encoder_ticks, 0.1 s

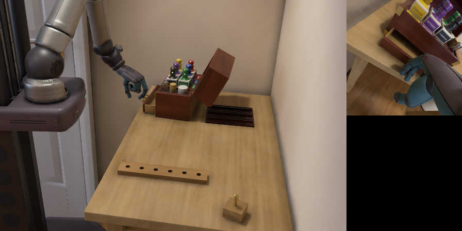R joints -57 38 14 119 -76 50 146, 308 323 21, 6 -1 -100, 98 -21 6, 35, tips 16 19 125, 24 74 126, 6 66 123, -10 40 66, -21 39 60. Torso joints 667. Base. Camera 442 -1123 667, 1 89 -45, 100 0 3
1394,2481,2210,3397,1178,2618,3712,35,16,19,125,24,74,126,6,66,123,-10,40,66,-21,39,60,667,0,0,2048

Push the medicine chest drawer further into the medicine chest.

1428,2482,2188,3388,1156,2589,3685,39,15,19,125,24,74,126,7,75,126,-10,40,65,-21,39,60,666,0,0,2048
